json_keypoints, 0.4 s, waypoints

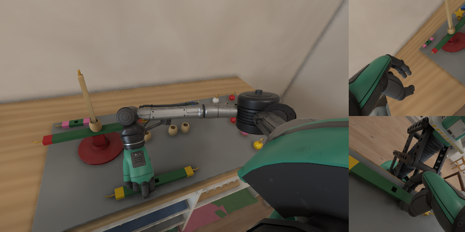R 344 -177 27, -1 0 -100, -95 32 1, 23, tips 15 28 124, 23 66 125, 6 66 125, -10 40 63, -21 40 57. L 524 200 308, 1 -1 -100, -85 52 -1, 26, tips 15 -27 124, 24 -67 125, 6 -68 125, -10 -40 66, -22 -39 60. Base. Head -40 34. Camera 134 -57 519, 54 -53 -65, -64 -77 10
{"right": {"points": [344.6, -177.5, 147.1, 364.4, -184.5, 27.0, 323.3, -170.5, 27.3], "thumb": [15.2, 27.6, 123.7], "index": [23.4, 65.8, 125.1], "middle": [6.1, 66.1, 124.9], "ring": [-9.7, 40.1, 62.8], "little": [-20.9, 39.8, 56.7]}, "left": {"points": [523.8, 200.6, 428.1, 504.9, 211.9, 308.0, 543.8, 188.0, 308.3], "thumb": [15.2, -26.8, 124.0], "index": [23.7, -67.0, 125.3], "middle": [6.0, -67.7, 125.4], "ring": [-9.8, -40.4, 65.7], "little": [-21.5, -38.6, 59.8]}, "base": [0.0, 0.0, 0.000], "head": [-0.698, 0.599]}

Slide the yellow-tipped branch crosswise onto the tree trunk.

{"right": {"points": [344.7, -177.4, 150.9, 357.5, -182.0, 30.8, 330.5, -172.8, 31.0], "thumb": [16.2, 41.6, 120.7], "index": [22.6, 58.1, 123.0], "middle": [6.1, 59.0, 122.8], "ring": [-9.7, 40.2, 58.8], "little": [-20.8, 40.3, 53.4]}, "left": {"points": [523.6, 200.6, 428.2, 504.8, 211.9, 308.0, 543.8, 188.0, 308.4], "thumb": [15.6, -25.9, 124.5], "index": [23.7, -67.3, 125.8], "ring": [-9.9, -40.5, 65.5], "little": [-21.3, -38.6, 59.9]}, "base": [0.1, -0.1, 0.000], "head": [-0.698, 0.598]}
